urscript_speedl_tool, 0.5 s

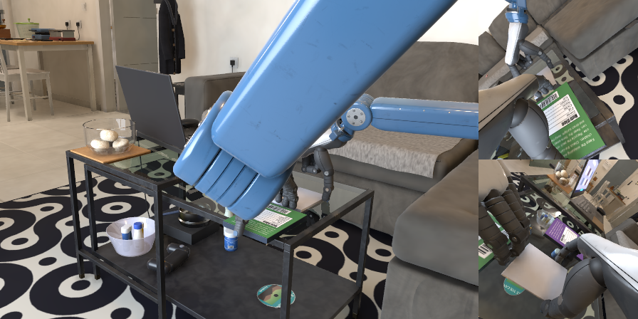R 209 449 1155, 0 100 1, -76 0 65, 95, tips 22 7 176, 33 124 178, 9 124 177, -14 57 94, -30 56 85. L 78 460 967, 0 100 0, -65 0 -76, 136, tips 21 40 161, 30 -172 161, 6 -172 161, -18 -173 156, -41 -169 128. Camera 934, 1 30 95, 100 -2 0

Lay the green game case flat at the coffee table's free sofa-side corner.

speedl(in_tool([0.001, 0.000, 0.000, 0.00, 0.00, 0.00]), a=5) # right
rq_move(106) # right
set_thumb([0.000, 0.002, 0.000]) # right
set_index([0.000, 0.000, 0.000]) # right
set_middle([0.000, 0.002, 0.000]) # right
set_ring([0.000, 0.002, -0.006]) # right
set_little([-0.002, 0.002, -0.009]) # right
speedl(in_tool([0.000, 0.000, 0.007, 0.00, 0.00, 0.00]), a=5) # left
rq_move(0) # left
set_thumb([0.000, 0.000, 0.000]) # left
set_index([0.000, 0.000, 0.000]) # left
set_middle([0.000, 0.000, 0.000]) # left
set_ring([0.000, 0.000, 0.000]) # left
set_little([0.000, 0.000, 0.000]) # left
